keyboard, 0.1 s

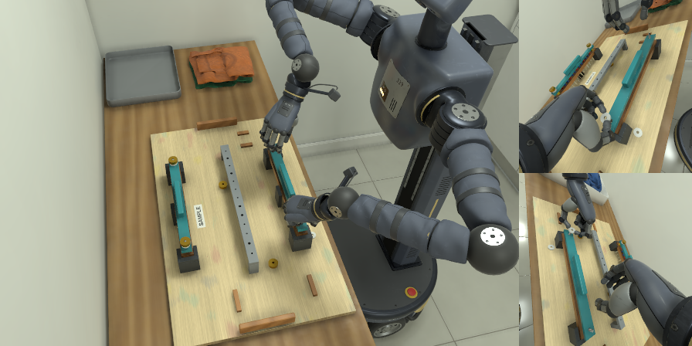R 75 943 952, -7 100 6, -52 2 -85, 30, tips 15 24 124, 21 69 125, 4 69 126, -13 70 121, -28 72 109. L 123 1026 749, 4 99 14, 89 2 -45, 8, tips 18 -30 106, 18 -61 108, 7 -44 66, -10 -42 58, -21 -40 53. Base. Camera 1143, 1 75 67, 100 -1 0

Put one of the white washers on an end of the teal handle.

L> w1 i1 x3
